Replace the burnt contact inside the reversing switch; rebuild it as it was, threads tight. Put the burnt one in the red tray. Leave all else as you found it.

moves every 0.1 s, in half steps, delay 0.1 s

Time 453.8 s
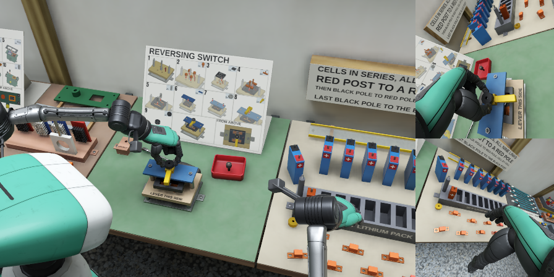C543 R553713396500600499568500573096t515488623i521606624m504606625r487607622l472604602e526705305 L458733474500600500407500463010t511471624i517437626m507456564r490458557l478459552e350684467

L502500500500394502500
L502500500502392502500e583466512
L502500498502390502500
L502498498502390502500t508476493m500499500
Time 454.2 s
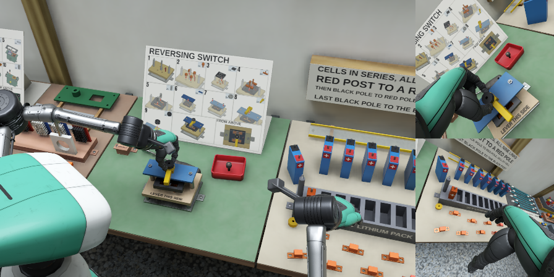C543 R553713397500600499568500573096t515488623i521606624m504606625r487607622l472604602e526705305 L458733474501600500457500410011t514472624i517437625m507456563r490457556l478459551e360680469

L502500498500390502500e606478497
L502500498499390504500e607474487
L502500498499390504500e602450472
L502500500500390502500e594436459
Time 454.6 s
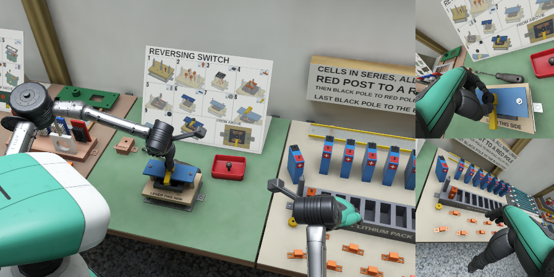C543 R553713396500600499568500573096t515488623i521606624m504606625r487607622l472604602e525704305 L458733473501600500533500405011t515472625i517437625m507455563r490457556l478458551e381674468

L500498500500390502500e586448457
L500498500500398502500e571472465
L502500500500416502500e553488474
L502500500500440500500e536490480
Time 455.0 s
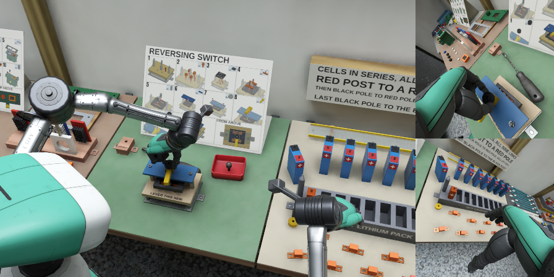C543 R553713396500600499568500573096t515488623i521606624m504606625r487607622l472604602e525704305 L458733473500600500587500451011t516472625i517437626m507455563r490457556l478458551e397665461

L502498502500468500500
hold
L500500502
hold
